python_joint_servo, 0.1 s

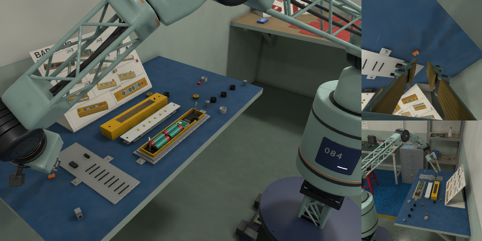R joints 28 62 63 -44 65 -31, 812 -657 845, -31 -54 -78, 49 -79 35, 30. Torso joints 47. Base. Camera 1061 3 1408, -66 -49 -58, -60 80 0
arm.servo_j([0.489, 1.083, 1.097, -0.766, 1.129, -0.535])
arm.gripper.move(0.030)
torso.move(0.047)
base.move(0.000, 0.000, 0.000)

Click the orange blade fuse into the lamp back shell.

arm.servo_j([0.432, 1.137, 1.083, -0.961, 1.247, -0.641])
